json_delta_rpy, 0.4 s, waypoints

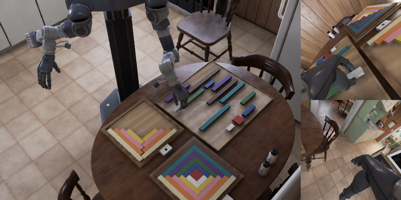R 332 -401 264, 0 0 -100, 88 -48 0, 96, tips 15 -12 123, 21 106 124, 4 106 125, -13 107 122, -28 104 102. L 491 229 44, 1 0 -100, -87 -50 -1, 18, tips 15 -30 124, 24 -63 125, 7 -64 125, -10 -40 60, -21 -40 55. Base. Camera 1575 -97 1434, -64 10 -76, 21 98 -5

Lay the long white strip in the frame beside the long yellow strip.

{"right": {"position": {"x": 0.0, "y": 0.1, "z": 0.1}}, "left": {"position": {"x": 14.7, "y": -35.3, "z": 24.9}, "rotation": {"roll": -0.6, "pitch": -3.4, "yaw": -12.9}, "grip": 0.04, "thumb": {"thumb_x": 1.9, "thumb_y": -18.0, "thumb_z": -5.7}, "index": {"index_x": -1.7, "index_y": 10.3, "index_z": -3.1}, "middle": {"middle_x": -0.6, "middle_y": 8.6, "middle_z": -3.1}, "ring": {"ring_x": 0.0, "ring_y": -0.9, "ring_z": -3.7}, "little": {"little_x": -0.2, "little_y": -0.8, "little_z": -2.6}}, "base": {"forward": 0.0, "left": -0.1, "turn_left": 0.0}}
